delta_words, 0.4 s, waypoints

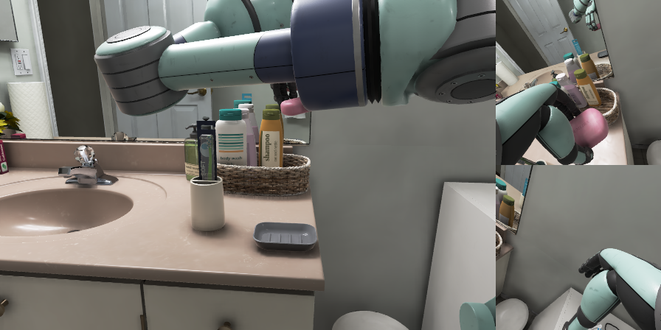R 455 -38 753, 0 100 0, 12 0 99, 96, tips 15 -12 123, 21 106 124, 4 106 125, -13 107 122. L 109 77 746, 13 99 8, 37 3 -93, 50, tips 15 -14 124, 21 -80 125, 4 -80 125, -13 -78 122. Camera 345, 0 28 96, 100 1 0

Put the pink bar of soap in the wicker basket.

R right 0 L right 23 up 36 away 68 tipaway 1 ccw 17 tipright 4 close 15t500488498i500507499m500503500r500502500
